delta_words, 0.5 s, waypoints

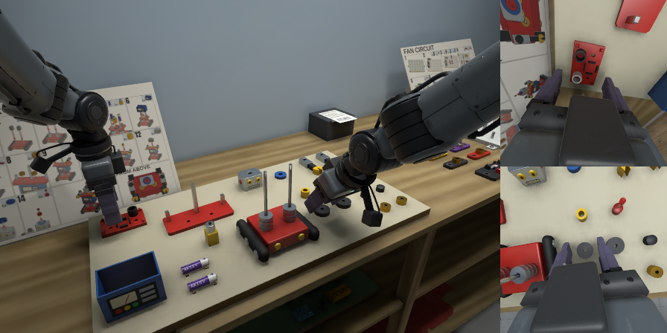R 139 381 540, -26 82 52, 89 0 45, 50. L -306 361 517, 0 100 0, 45 0 -89, 78. Base. Camera 430, -2 47 88, 100 4 0

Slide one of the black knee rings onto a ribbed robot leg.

R down 9 near 1 close 26 L down 1 B500500500
